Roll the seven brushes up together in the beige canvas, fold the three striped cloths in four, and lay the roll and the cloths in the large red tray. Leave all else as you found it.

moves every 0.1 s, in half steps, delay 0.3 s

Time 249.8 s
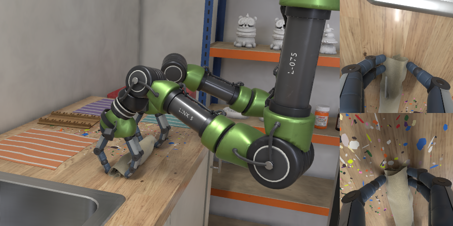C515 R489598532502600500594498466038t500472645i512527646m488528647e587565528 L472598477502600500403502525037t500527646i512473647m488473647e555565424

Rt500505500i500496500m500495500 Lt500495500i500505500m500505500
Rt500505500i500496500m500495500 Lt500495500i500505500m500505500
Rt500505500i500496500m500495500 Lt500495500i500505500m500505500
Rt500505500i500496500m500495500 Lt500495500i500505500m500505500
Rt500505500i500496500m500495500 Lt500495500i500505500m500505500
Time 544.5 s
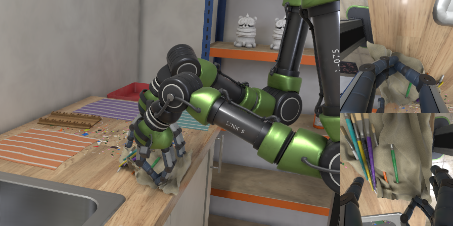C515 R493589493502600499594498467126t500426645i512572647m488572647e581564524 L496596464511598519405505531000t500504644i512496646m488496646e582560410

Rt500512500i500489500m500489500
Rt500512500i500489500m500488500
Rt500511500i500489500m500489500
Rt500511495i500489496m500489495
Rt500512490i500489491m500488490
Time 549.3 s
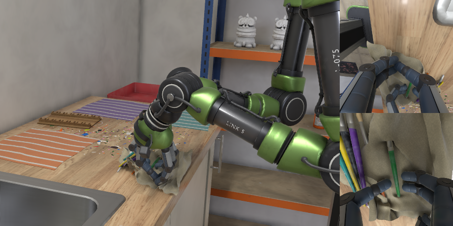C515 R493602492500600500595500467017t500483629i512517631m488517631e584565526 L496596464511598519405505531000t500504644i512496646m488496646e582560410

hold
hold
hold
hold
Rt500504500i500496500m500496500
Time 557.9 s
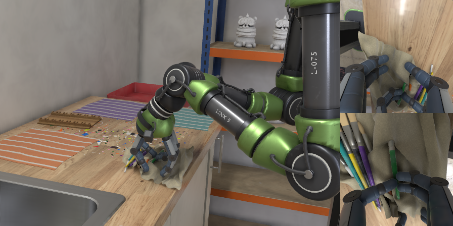C515 R495600500500600500595500467000t500493628i512508631m488508631e589565528 L495596475504600506403503525030t500525645i512477647m488477647e569563410

hold
hold
Lt500496500i500505500m500505500
hold
Lt500496500i500505500m500505500
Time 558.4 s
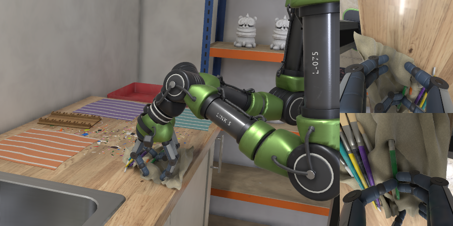C515 R495600500500600500595500467000t500493628i512508631m488508631e589565528 L495599476504600507403502525030t500524645i512477647m488477647e570563409

Lt500496500i500505500m500505500
Lt500496500i500505500m500505500
Lt500501500i500505500m500505500
Lt500502500i500505500m500505500
Li500504500m500505500
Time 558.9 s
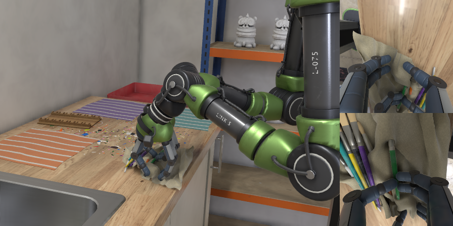C515 R495600500500600500595500467000t500493628i512508631m488508631e589565528 L495599476504600507403502525021t500521645i512482646m488483647e570563409

Li500504501m500505500
Li500504501m500506500
Li500504501m500506500
Li500505500m500506500
Li500505500m500506500
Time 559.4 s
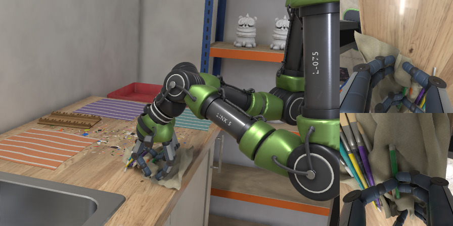C515 R495600500500600500595500467000t500493628i512508631m488508631e589565528 L495599476504600507403503525014t500520645i512489646m488490647e570563409

Li500505500m500505499
Li500504500
Li500502500m500501499
Lt500497500m500503499
Lt500494499i500502499m500505498
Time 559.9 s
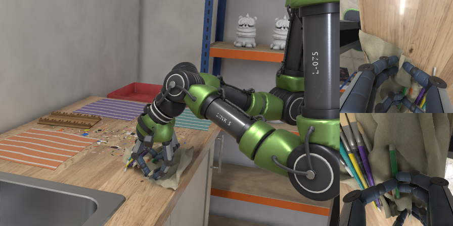C515 R495600500500600500595500467000t500493628i512508631m488508631e589565528 L495599476504600507403503525008t500521645i512495646m488497647e570563409

Lt500493498i500503498m500506498
Lt500494498i500504498m500505498
Lt500495499
Lt500496499
hold
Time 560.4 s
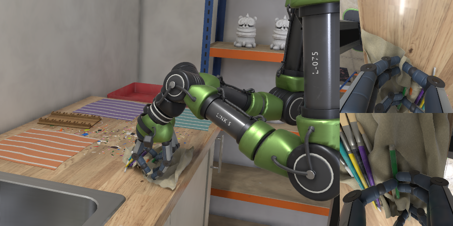C515 R495600500500600500595500467000t500493628i512508631m488508631e589565528 L495599476504600507403502525000t500517644i512499645m488502645e570563409

Li500502500
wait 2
Lt500490496i500507497m500508496
L502502500t500483492i500512493m500513492
Lt500482491i500513493m500514492
L502502500m500514492
Li500512493
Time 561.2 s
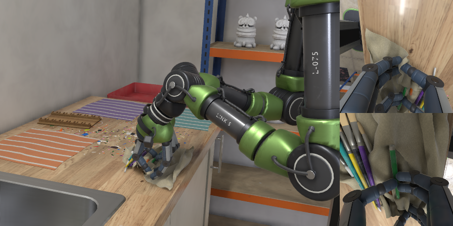C515 R495600500500600500595500467000t500493628i512508631m488508631e589565528 L495599476504600507403503525000t500515644i512502645m488503645e570563409

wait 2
R502500504
R505500508
R505498512
R507498512
R507498514
R507500514
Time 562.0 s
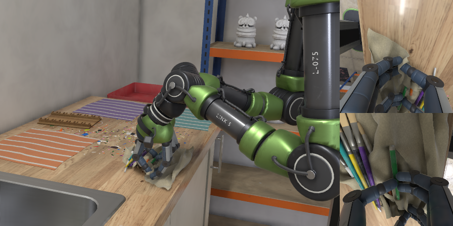C515 R495600500500600500595500467000t500493628i512508631m488508631e589565528 L495599476504600507403503525000t500514643i512503644m488503645e570563409

R507500516
R505500514
R505498514
R505498512
hold
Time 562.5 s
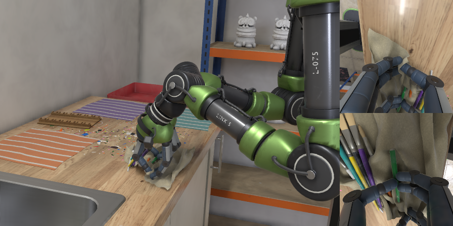C515 R496600503500600500595500467000t500493628i512508631m488508631e591565529 L495599476504600507403503525000t500514643i512503644m488504645e570563409

hold
hold
hold
hold
hold
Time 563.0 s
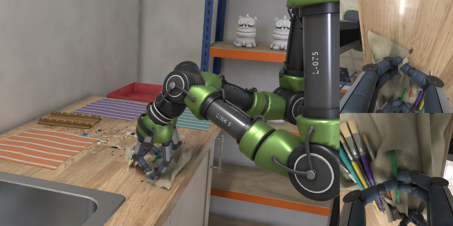C515 R497600505500600500595500467000t500493628i512508631m488508631e592565529 L495599476504600507403503525000t500514643i512503644m488503645e570563409

hold
hold
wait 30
R504498504
R505498508
R505498510
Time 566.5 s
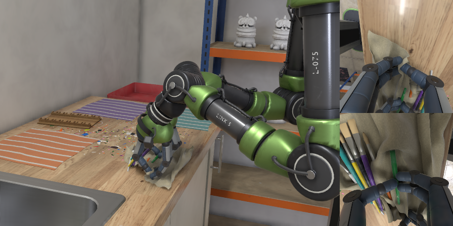C515 R497600505500600500595500467000t500493628i512508631m488508631e592565529 L495599476504600507403503525000t500514643i512503644m488504645e570563409

R505498512
R505498514
R507498514
R505498512
R505498512
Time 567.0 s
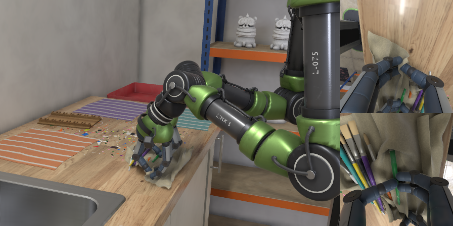C515 R497600507500600500595500467000t500493628i512508631m488508631e593565529 L495599476504600507403503525000t500514643i512503644m488504645e570563409

R505498512
R507498512
R507498510
R505498510
hold
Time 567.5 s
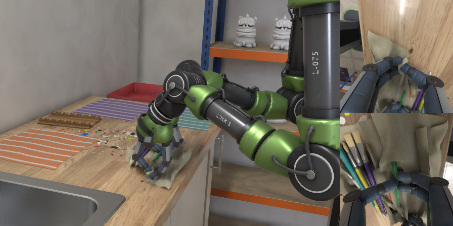C515 R498600509500600500595500467000t500493628i512508631m488508631e594565530 L495599476504600507403503525000t500514643i512503644m488504645e570563409

hold
hold
hold
hold
hold
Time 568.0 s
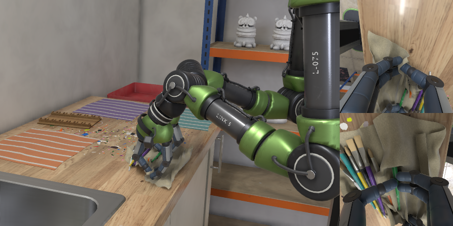C515 R498600511500600500595500467000t500493628i512508631m488508631e595565530 L495599476504600507403503525000t500514643i512503644m488504645e570563409

hold
hold
hold
hold
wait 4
R504498504498500500500
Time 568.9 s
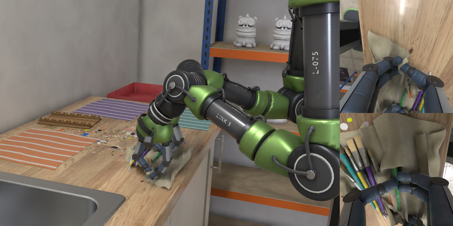C515 R498600511500600500595500467000t500493628i512508631m488508631e595565530 L495599476504600507403503525000t500514643i512503644m488504645e570563409

R504496506496500500500
R505494508494500502500
R505492508494500502500
R505492510494500502500
R505492510494500502500
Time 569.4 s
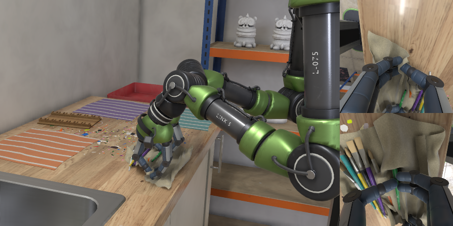C515 R499599512500600498595500467000t500493628i512508631m488508631e596565530 L495599476504600507403503525000t500514643i512503644m488504645e570563409

hold
hold
hold
hold
hold
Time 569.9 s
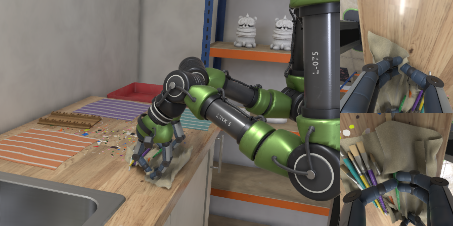C515 R499598513498600494595500467000t500493628i512508631m488508631e598565530 L495599476504600507403503525000t500514643i512503644m488504645e570563409

hold
hold
hold
hold
hold
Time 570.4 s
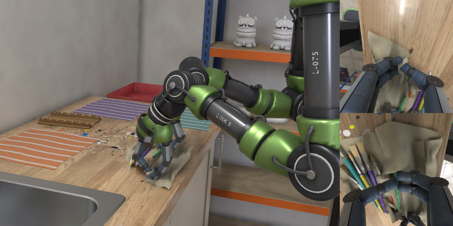C515 R499598513498600494595500467000t500493628i512508631m488508631e598565530 L495599476504600507403503525000t500514643i512503644m488504645e570563409

hold
hold
hold
R502502500
R502506498502500500500
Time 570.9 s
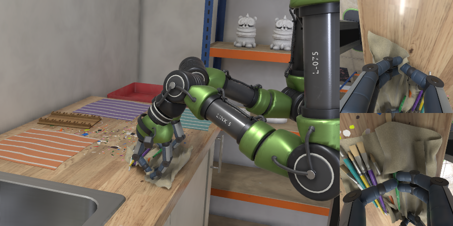C515 R499598513498600494595500467000t500493628i512508631m488508631e598565530 L495599476504600507403503525000t500514643i512503644m488504645e570563409

R502512498504500498500
R502514498506500498500
R502514498506500498500
R502514498506500500500
R502512498506500500500 Lt500483492
